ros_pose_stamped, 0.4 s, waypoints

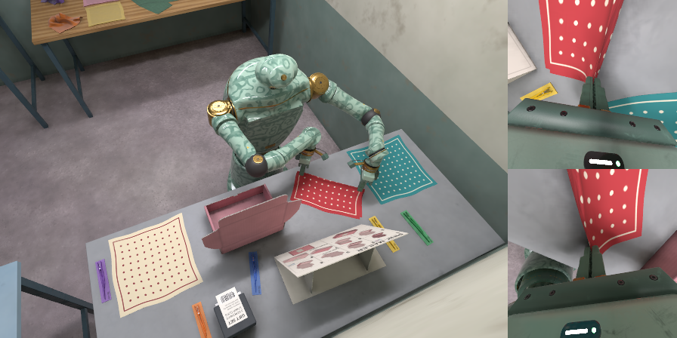R 406 48 846, 23 -17 -96, 74 -61 28, 2. L 587 255 846, 22 -19 -96, -74 61 -29, 2. Base. Camera 1017 -471 2039, -50 22 -84, 39 92 1
right_pose: {position: {x: 0.4060, y: 0.0483, z: 0.8460}, orientation: {x: 0.894, y: 0.424, z: 0.065, w: 0.128}}
right_gripper: {position: 0.0020}
left_pose: {position: {x: 0.5873, y: 0.2552, z: 0.8462}, orientation: {x: -0.419, y: 0.896, z: -0.134, w: 0.059}}
left_gripper: {position: 0.0020}
base: {forward: 0.0000, left: 0.0000, turn_left: 0.000}

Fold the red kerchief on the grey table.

right_pose: {position: {x: 0.3935, y: 0.0588, z: 0.8300}, orientation: {x: 0.891, y: 0.423, z: 0.074, w: 0.150}}
right_gripper: {position: 0.0000}
left_pose: {position: {x: 0.5741, y: 0.2660, z: 0.8308}, orientation: {x: -0.417, y: 0.893, z: -0.155, w: 0.068}}
left_gripper: {position: 0.0000}
base: {forward: -0.0001, left: -0.0001, turn_left: 0.000}
